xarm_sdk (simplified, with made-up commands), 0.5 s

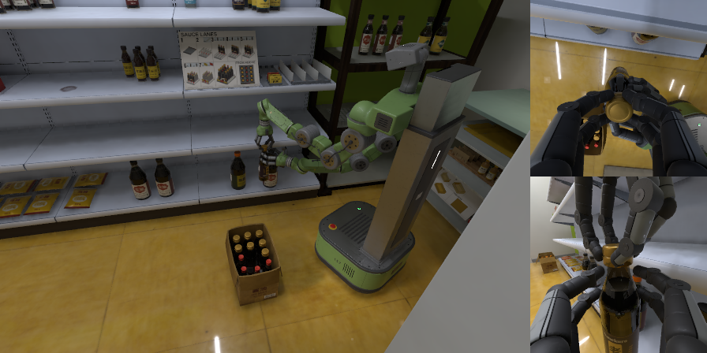R 634 258 553, 91 40 0, 40 -91 0, 39, tips 18 -27 147, 18 28 147, -18 36 147, -18 -34 147. L 640 261 601, -1 0 -100, -34 -94 0, 10, tips 20 12 143, 18 -14 145, -18 -16 145, -18 18 146. Base. Camera -497 1189 1489, 61 -51 -60, -62 -78 3
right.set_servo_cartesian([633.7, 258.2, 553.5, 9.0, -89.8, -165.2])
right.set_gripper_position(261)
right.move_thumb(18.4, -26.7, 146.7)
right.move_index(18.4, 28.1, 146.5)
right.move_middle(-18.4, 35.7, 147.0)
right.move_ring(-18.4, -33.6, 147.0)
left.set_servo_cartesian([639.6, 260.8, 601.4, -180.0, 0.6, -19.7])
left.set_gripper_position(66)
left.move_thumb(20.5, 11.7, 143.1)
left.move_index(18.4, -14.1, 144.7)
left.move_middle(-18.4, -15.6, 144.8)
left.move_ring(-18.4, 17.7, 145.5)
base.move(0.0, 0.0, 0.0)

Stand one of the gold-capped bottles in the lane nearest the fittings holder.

right.set_servo_cartesian([633.6, 258.1, 553.7, 2.1, -89.8, -158.3])
right.set_gripper_position(71)
right.move_thumb(18.4, 0.8, 134.7)
right.move_index(18.4, -9.5, 130.9)
right.move_middle(-18.4, -4.4, 131.8)
right.move_ring(-18.4, 7.3, 130.0)
left.set_servo_cartesian([639.3, 260.6, 604.6, -180.0, 0.5, -19.7])
left.set_gripper_position(0)
left.move_thumb(18.7, -13.5, 127.5)
left.move_index(18.4, 26.3, 115.9)
left.move_middle(-18.4, 25.9, 115.9)
left.move_ring(-18.4, -26.4, 115.6)
